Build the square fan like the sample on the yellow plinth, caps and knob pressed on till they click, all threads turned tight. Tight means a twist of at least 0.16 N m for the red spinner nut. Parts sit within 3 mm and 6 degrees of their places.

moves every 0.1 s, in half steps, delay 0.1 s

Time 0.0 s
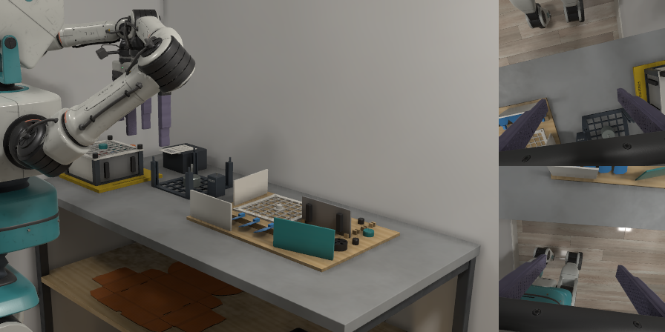C515 R442589636500600500566500425128e462535565 L419598720500600500434500575128e346543732

hold
R500494500 L500494500
R500480500e500482500 L500480500e500482500
R500468500e500464500 L500466500e500464500
R500464500e500460500 L500464500e500460502
R500472500e502470500 L500472500e500470502
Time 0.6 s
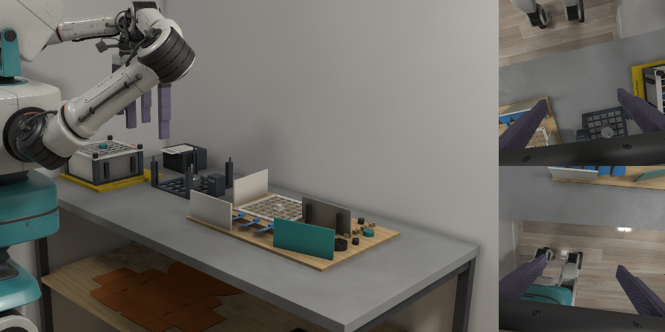C515 R442583636500600500566500425128e462529565 L419592720500600500434500575128e346537732

R500486500e500484500 L500486500e500484500
hold
L500500500
hold
hold
hold
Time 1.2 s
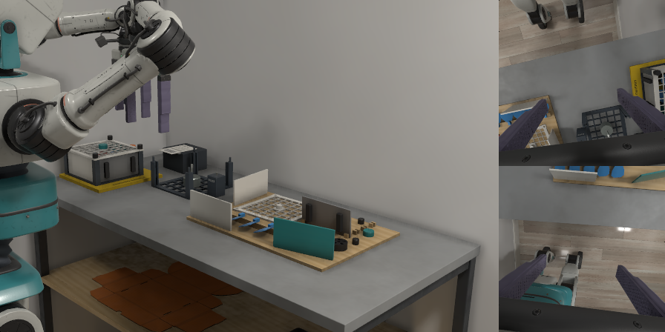C515 R442581636500600500566500425128e462527565 L419590720500600500434500575128e346535732

B500500495
B500500485
B500500472
L502500498 B500500461
B500500451
R500500498 B500500443
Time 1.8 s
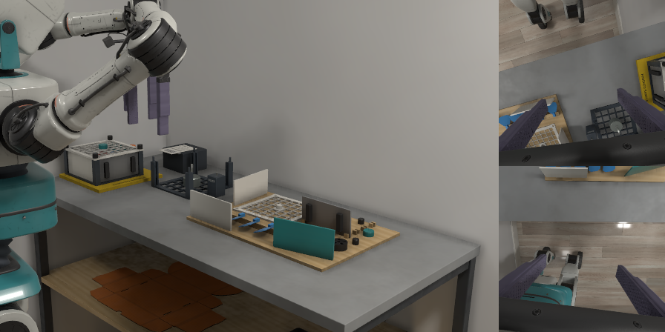C515 R444581627500600500558500419128e456527552 L429590713500600500442500581128e360535731

L500500498 B500500435
R500500498 B500500430
B500500426
B500500424
B500500424
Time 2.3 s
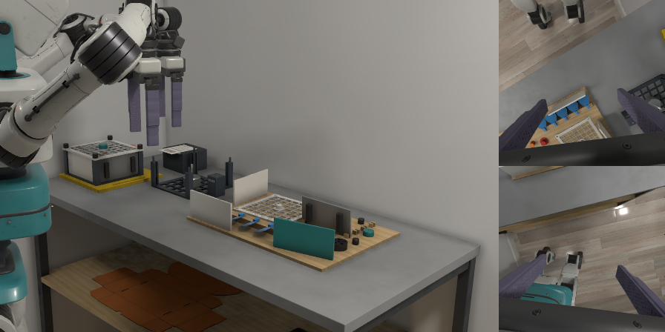C515 R444581602500600500535500406128e435527526 L452590689500600500465500594128e392535725

B500500426
B500500430
B500500435
L500500500 B500500442
B500500451
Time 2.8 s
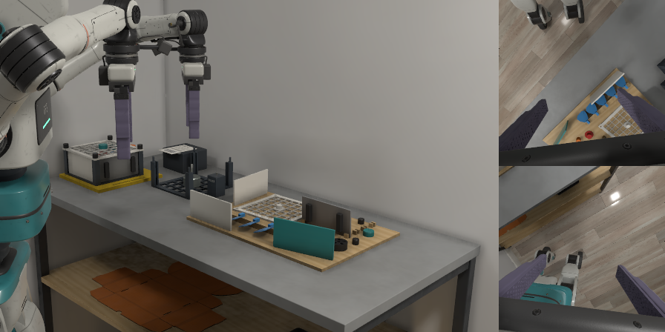C515 R437581578500600500509500400128e409527507 L468590659500600500491500600128e419535710

B500500461
L500500502 B500500472
B500500484
R502500502 L499500504 B502500493
B511500491
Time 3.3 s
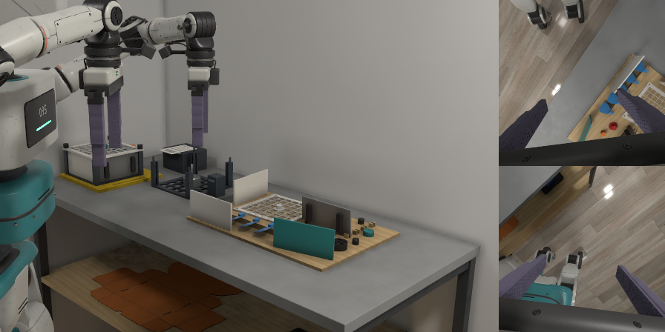C515 R432581568500600500497500400128e399527502 L473590645500600500503500600128e428535704

B526500480
L507502497 B541499467
B551498459
B554498456
B552498458
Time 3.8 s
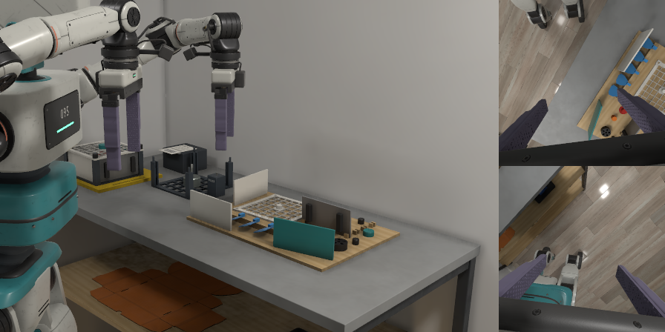C515 R446581559500600500487500401128e407527496 L495590631500600500513500599128e460535692

B544498464
B532499474
B516500487
hold
hold
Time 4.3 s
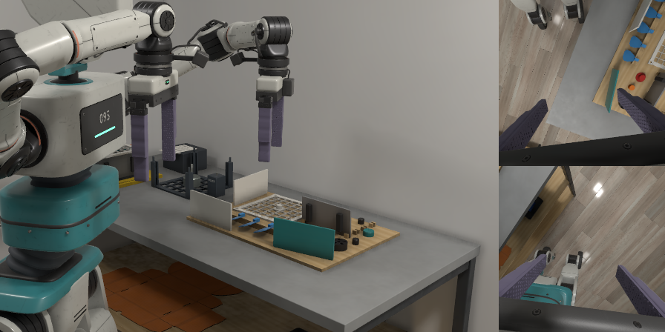C515 R459581548500600500477500403128e412527490 L514590615499600500523500597128e481535681

hold
hold
hold
L500500502
hold
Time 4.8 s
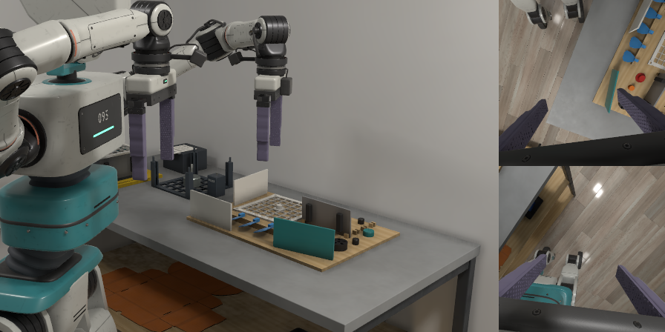C515 R458581548500600500477500403128e411527490 L513590615500600500523500597128e480535682

hold
hold
hold
L502502500500496500500
L504504501500488500500
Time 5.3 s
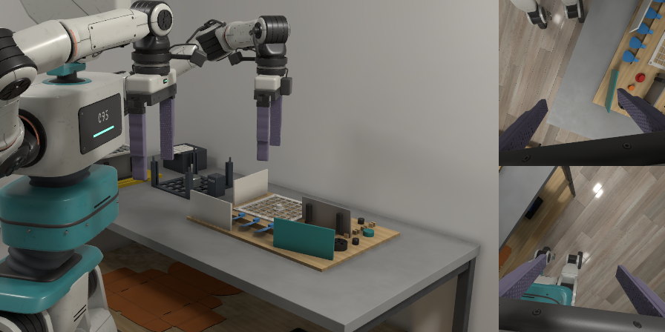C515 R458581548500600500477500403128e411527490 L513590615500600500523500597128e480535682

L506506501500482500500e504510503
L508508503498476500500
L511512504498468500500e507516505
L515514505500460500500e509520504
L517516505500454500500e509522504
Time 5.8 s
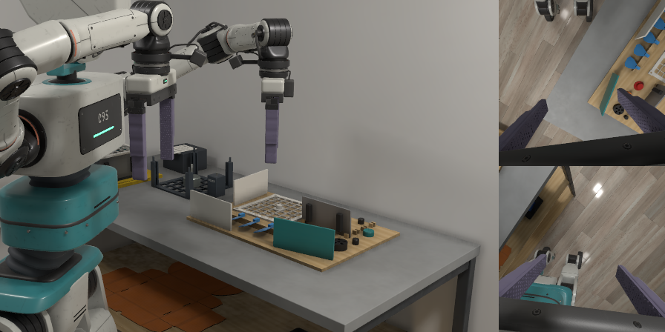C515 R458581548500600500477500403128e411527490 L515593616500600499499501600128e482539683

L517518507498448500500e509524506
L519520510498444502500e509526508
L520522512498438502500e511530506
L522526512498434500500e511532508
L524528515500430500500e508532510
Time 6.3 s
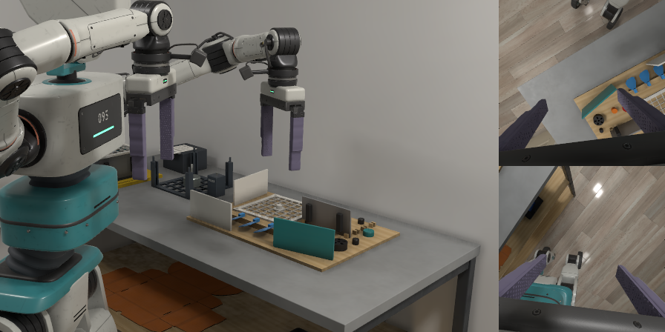C515 R458581548500600500477500403128e411527490 L521598618500600498448502585128e485546685

L524528515500428502500e509532508
L523528516498426502500e508534510
L523530518498424502500e506534511
L523532520500422502500e504534511
L522532522500422502500e504534511
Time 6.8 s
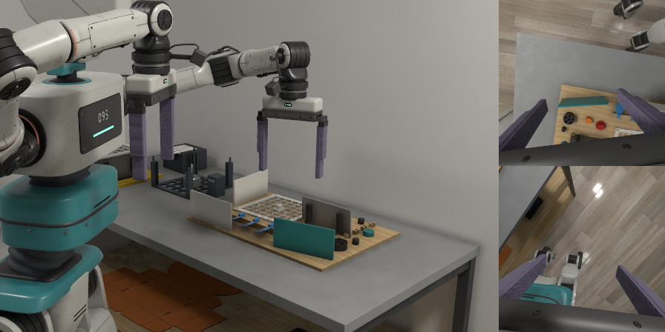C515 R458581548500600500477500403128e411527490 L527606623500600497405501531128e487556687

L520532522500424502500e504534509
L518532524502428500500e502530509
L518530524502430500500e503530507
L516530523502434502500e501530508
L514528523500438502500e501526508
